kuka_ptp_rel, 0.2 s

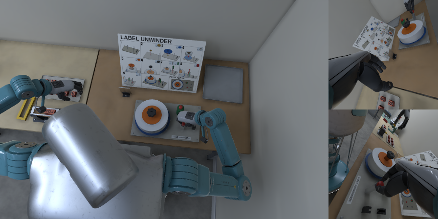R joints -9 48 8 134 77 -82 -38, 298 -259 112, 0 0 -100, 35 94 -1, 4, tips 16 34 124, 16 61 125, 6 45 62. L joints 32 83 -31 136 82 -56 2, 356 257 203, 0 1 -100, -67 75 0, 43, tips 15 -18 124, 21 -76 126, 4 -75 126. Torso joints 372. Base. Camera 34 -185 1077, 32 3 -95, 10 -100 0

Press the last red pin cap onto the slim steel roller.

R: PTP_REL {A1 -0.18, A2 -0.08, A3 -0.08, A4 -0.07, A5 -0.17, A6 0.15, A7 -0.17}
R: GRIP(0.0)
L: GRIP(42.3)
